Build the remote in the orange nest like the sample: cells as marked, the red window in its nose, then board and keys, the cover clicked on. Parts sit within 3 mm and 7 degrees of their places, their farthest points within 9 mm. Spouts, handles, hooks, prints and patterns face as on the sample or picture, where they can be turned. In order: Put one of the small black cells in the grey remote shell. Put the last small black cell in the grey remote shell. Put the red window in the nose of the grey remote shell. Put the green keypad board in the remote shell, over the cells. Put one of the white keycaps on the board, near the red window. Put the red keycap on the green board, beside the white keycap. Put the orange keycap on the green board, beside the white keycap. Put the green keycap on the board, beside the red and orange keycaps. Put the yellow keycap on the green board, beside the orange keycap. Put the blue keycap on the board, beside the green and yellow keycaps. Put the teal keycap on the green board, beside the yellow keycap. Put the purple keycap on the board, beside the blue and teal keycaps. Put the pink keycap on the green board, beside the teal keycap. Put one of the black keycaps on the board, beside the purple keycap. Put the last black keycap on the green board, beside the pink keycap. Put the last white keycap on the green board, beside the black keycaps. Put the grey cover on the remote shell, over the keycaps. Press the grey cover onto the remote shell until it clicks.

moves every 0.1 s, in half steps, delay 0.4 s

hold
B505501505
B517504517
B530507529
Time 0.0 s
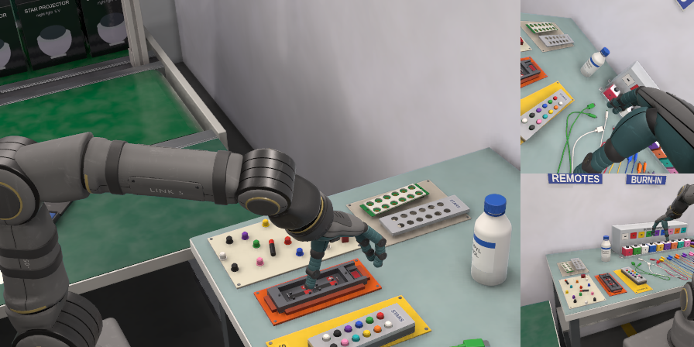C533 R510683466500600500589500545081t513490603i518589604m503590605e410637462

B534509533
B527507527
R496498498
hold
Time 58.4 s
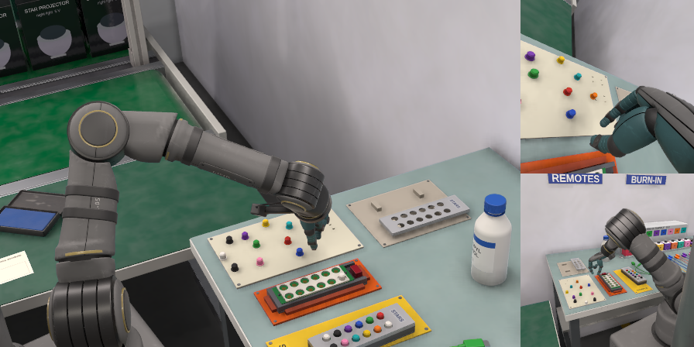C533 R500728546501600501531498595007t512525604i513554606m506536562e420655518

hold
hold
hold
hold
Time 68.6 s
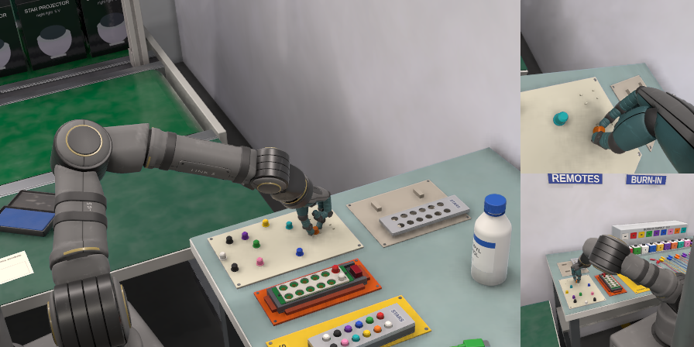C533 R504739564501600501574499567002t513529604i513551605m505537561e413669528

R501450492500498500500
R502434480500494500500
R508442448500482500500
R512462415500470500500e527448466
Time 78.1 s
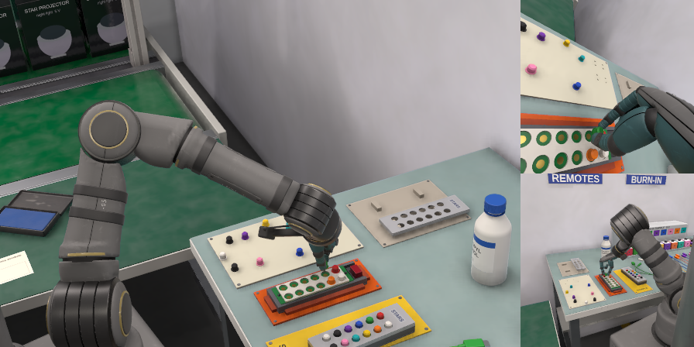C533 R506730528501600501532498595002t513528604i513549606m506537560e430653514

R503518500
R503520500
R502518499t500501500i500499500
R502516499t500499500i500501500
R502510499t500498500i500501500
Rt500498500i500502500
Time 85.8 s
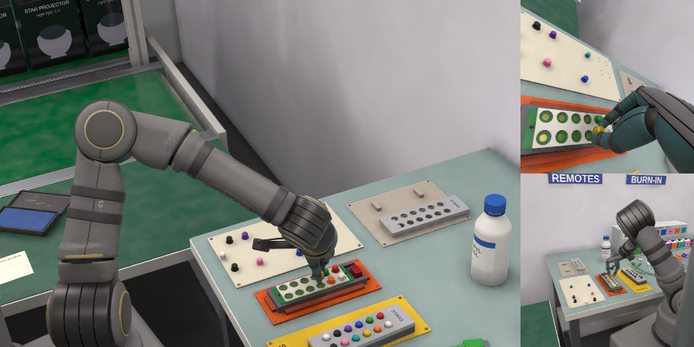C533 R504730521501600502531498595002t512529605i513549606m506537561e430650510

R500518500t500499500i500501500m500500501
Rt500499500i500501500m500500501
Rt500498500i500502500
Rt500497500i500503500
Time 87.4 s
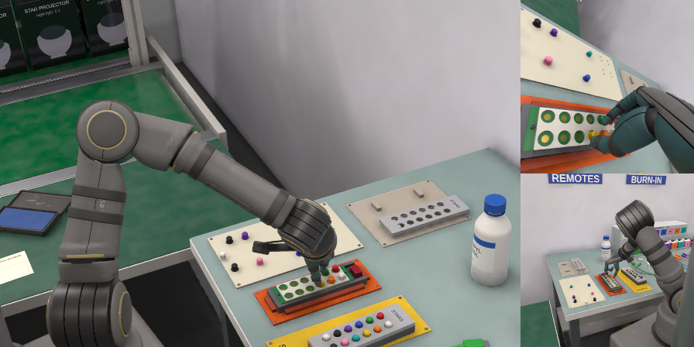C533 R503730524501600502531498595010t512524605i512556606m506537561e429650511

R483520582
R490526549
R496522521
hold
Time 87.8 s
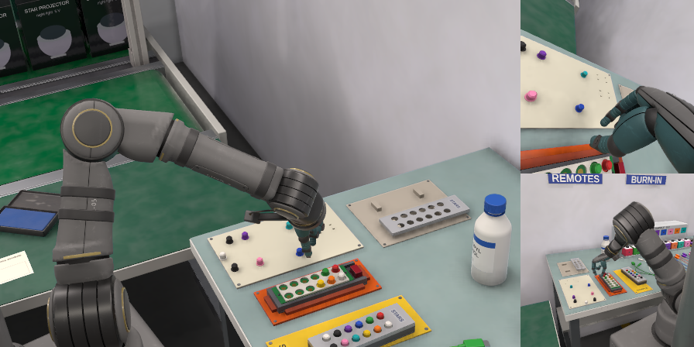C533 R500729542501600501531499595009t512524605i513555606m506537562e422652514

hold
hold
R502500499500498500500
hold
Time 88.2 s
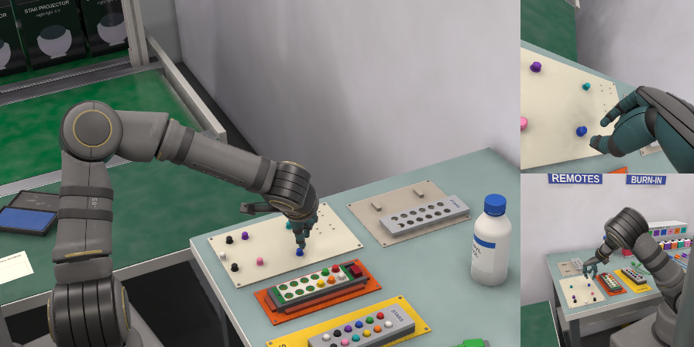C533 R498732548501600502531498595009t512524605i513554606m506537562e422654517

hold
R496504501
R492512503
R488522504
R488530504
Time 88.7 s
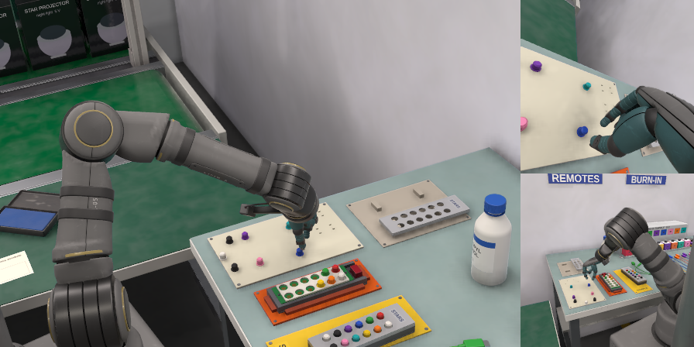C533 R498732548501600502531498595009t512524605i513554606m506537562e422654517

R490530503
R494526502
R497518500
hold
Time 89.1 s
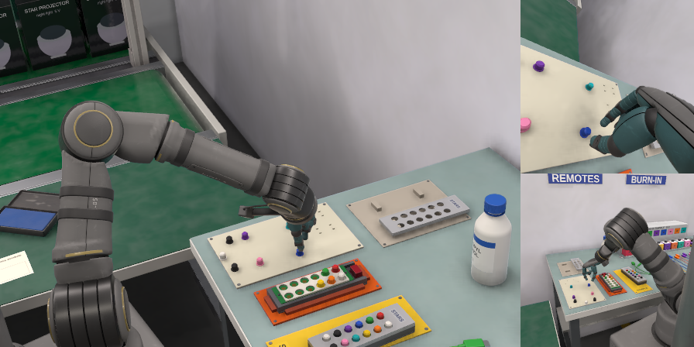C533 R497735548501600502531498595009t512524605i513554606m506537562e421655517

hold
Rt500503500i500496500m499500500
Rt501506500i501494500
Ri501494500
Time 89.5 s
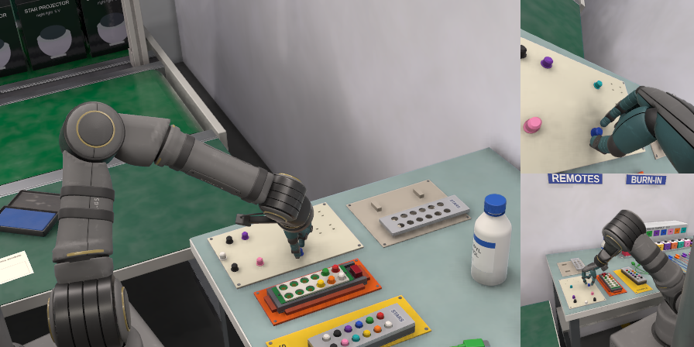C533 R496739549501600502531498595009t512524605i513554606m506537562e422656518

Rt500506500i501493500
Rt500502499i500497499
Rt500502499m500500499
hold
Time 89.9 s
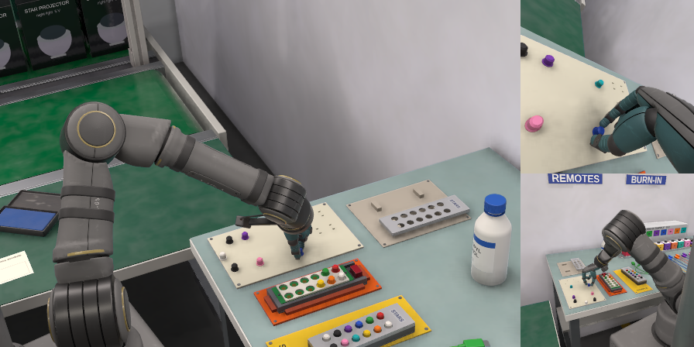C533 R496739549501600502531498595003t513528605i513550606m505537562e422656518

Rm500500498
hold
hold
R502488499
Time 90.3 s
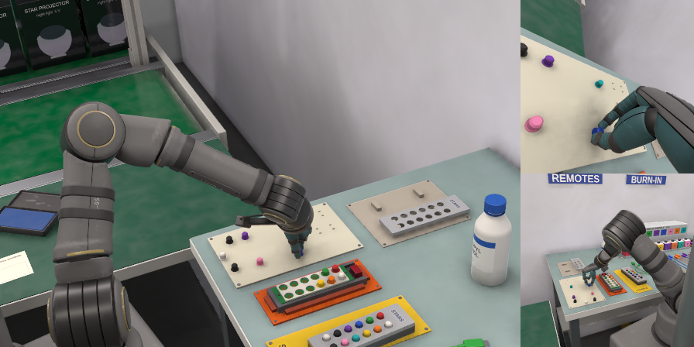C533 R496739549501600502531498595002t513528605i513549606m505537562e422656518

R503474498
R504450492
R507434479
R514442446
R524462413
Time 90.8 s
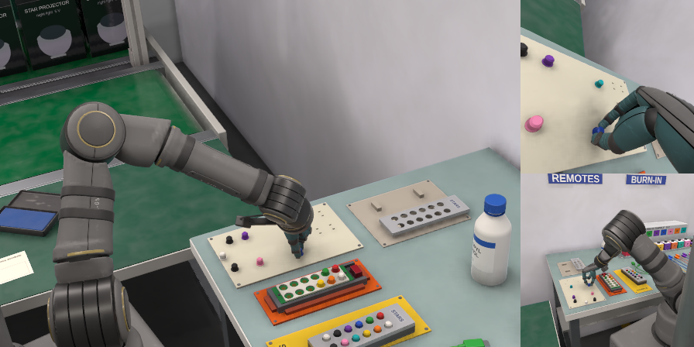C533 R496738549501600502531498595002t513528605i513549606m505537560e421655518

R529484394
R529496394
R522506417
R515512445
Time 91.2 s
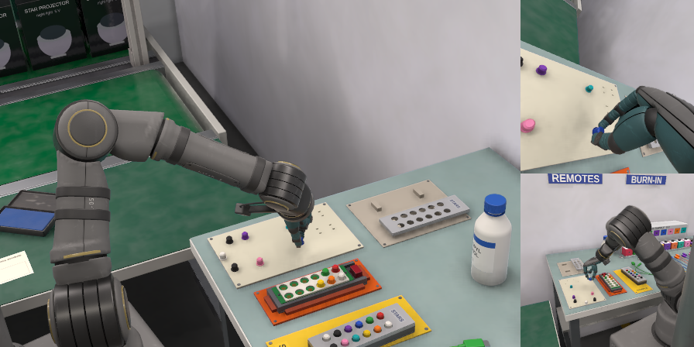C533 R497729545501600502531498595002t513528605i513549606m505537560e421651513

R508512471
R505508486
hold
hold
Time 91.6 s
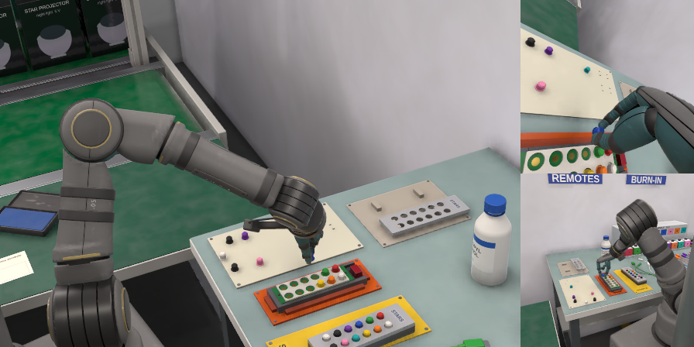C533 R501729529501600502531498595002t513528605i513549606m505537560e426649510

hold
R502506499
R502512499
R502518499
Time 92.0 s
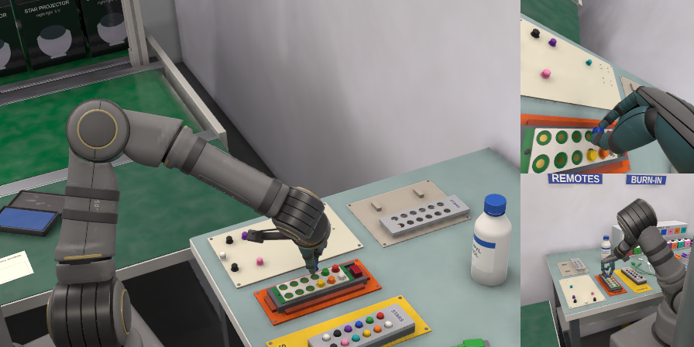C533 R502730527501600502531498595002t513528605i513549606m505537560e427649510

R503520500
R502518499t500501500i500499500
R500516500t500499500i500501500
R500510500t500498500i500501500
Rt500498500i500502500
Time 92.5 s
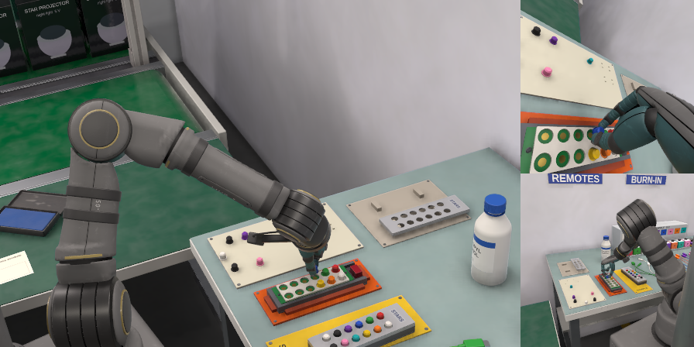C533 R502732527501600502531498595002t513528605i513549606m505537560e428650511

Rt500497500i499503500
Rt500496500i499504500
Rt500496500
Rt500496500i500502500
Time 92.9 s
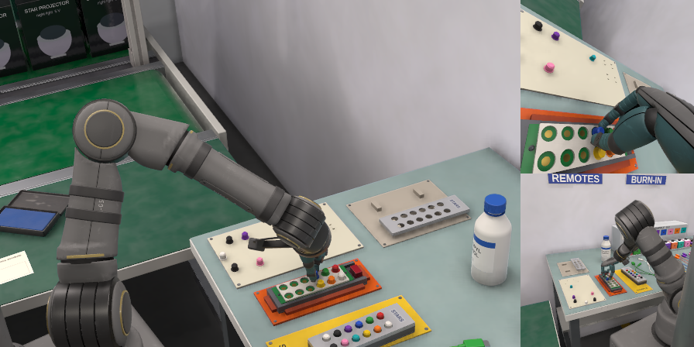C533 R502734527501600502531498595004t512527605i513550606m505537560e429650511

R502498499
R502488499
R501474504e486498498
R495464532t501501500i500501500m500500501
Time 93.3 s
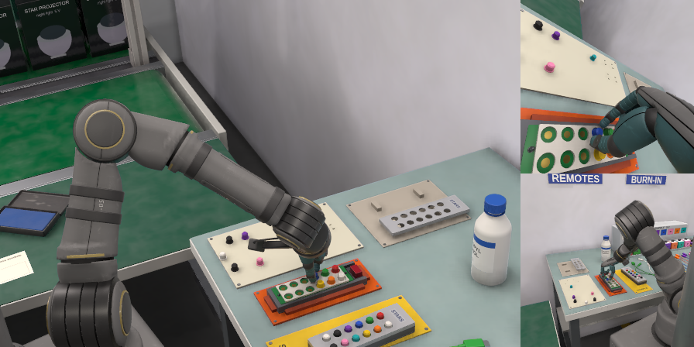C533 R502734527501600502531498595009t512523604i513553606m505537560e429650511

R489462567t501502500
R482474600
R477486624t500502500m500500501
R474494636
R475498641
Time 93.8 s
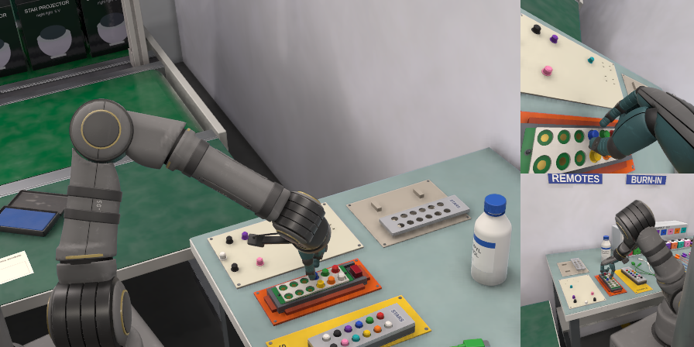C533 R501731529501600502531498595010t513522605i513554606m505537561e426650511

R474502636
R477510624
R483520592
R490526556
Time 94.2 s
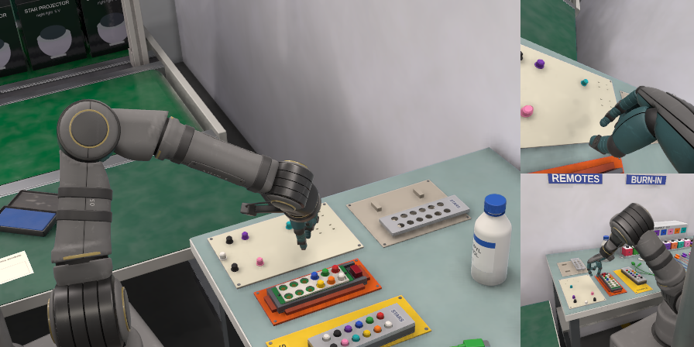C533 R498728548500600501531499595009t513524605i513554606m505537562e420653515

R497522525
hold
R501506502
hold
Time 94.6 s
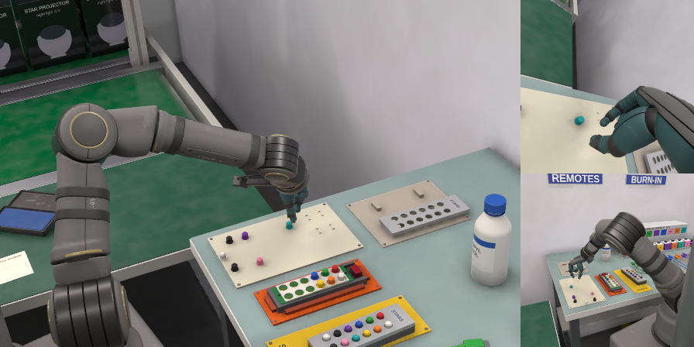C533 R494730567501600501531499595008t513525605i513554606m505537562e418658520

hold
hold
R497504500
R493512501
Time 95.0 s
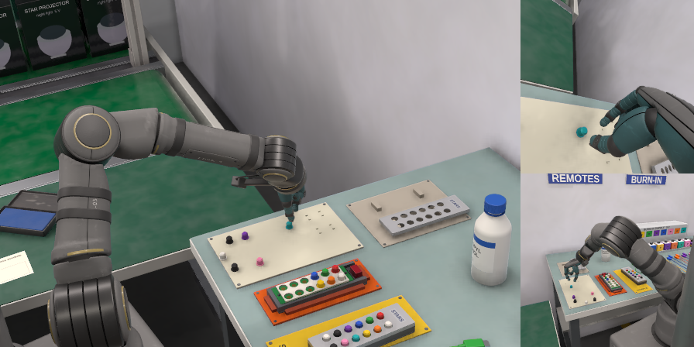C533 R494732569501600502531498595008t513525605i513554606m505537562e419659521

R487522503
R487530503
R490530503
R496526501
R499518498
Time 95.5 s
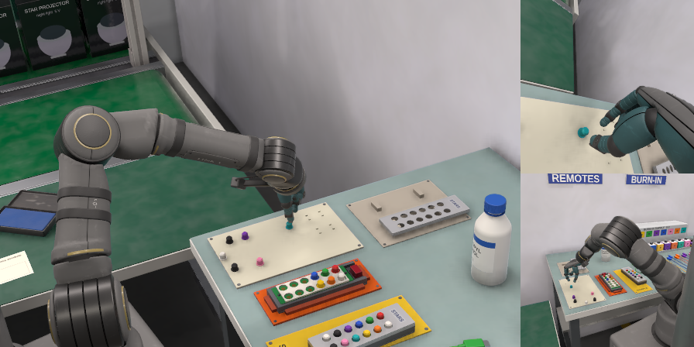C533 R493733569501600502531498595008t513525605i513554606m505537562e418659521

hold
hold
R502500499t500503500i500496500
Rt500505500i500494500
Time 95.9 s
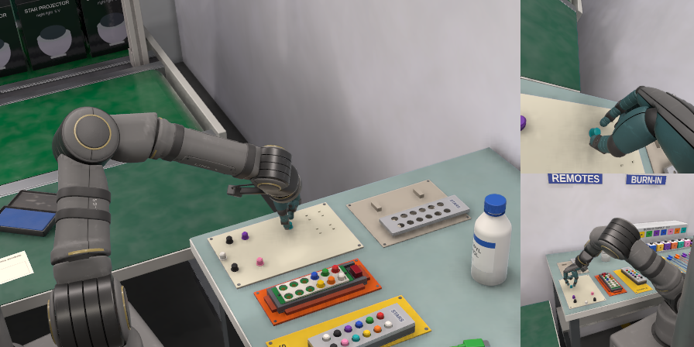C533 R492738570501600502531498595008t513525605i513554606m505537562e418660522

Rt500505500
Rt500505500i501494500
Rt500501499i501497499
Rt500502499m500500499
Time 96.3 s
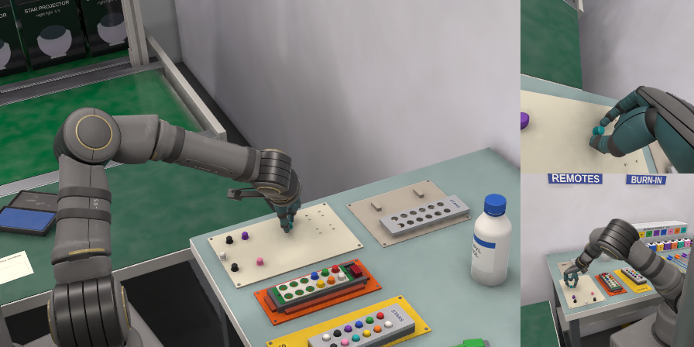C533 R492739569501600502531498595005t513527605i513551606m505537562e418660522

hold
Ri500498499m500500498
hold
hold
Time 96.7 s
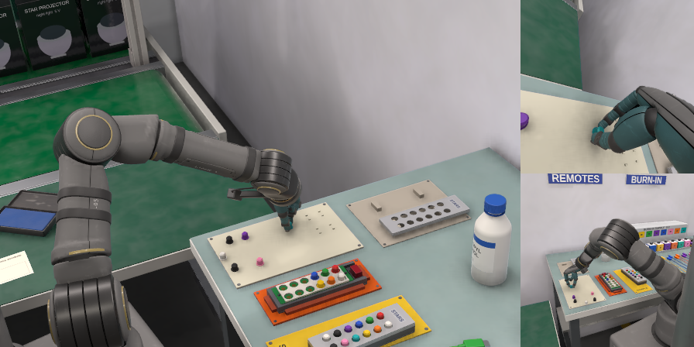C533 R492739569501600502531498595002t513528605i514549606m505537562e418660522

R502486499
R502470496
R503446485
R506432465
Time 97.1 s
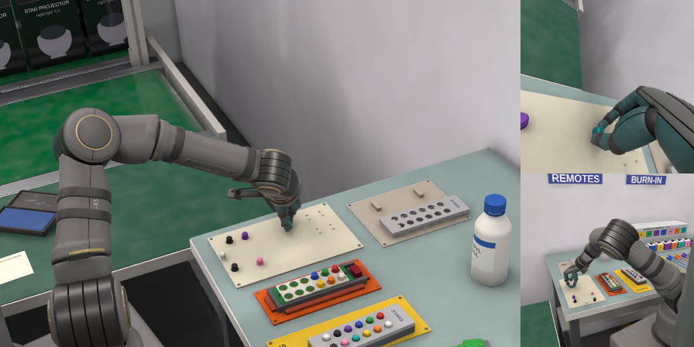C533 R492739569501600502531498595002t513528604i514549605m505537560e418660522

R510442429
R516466394e503462462
R522486369e512466463
R522496359
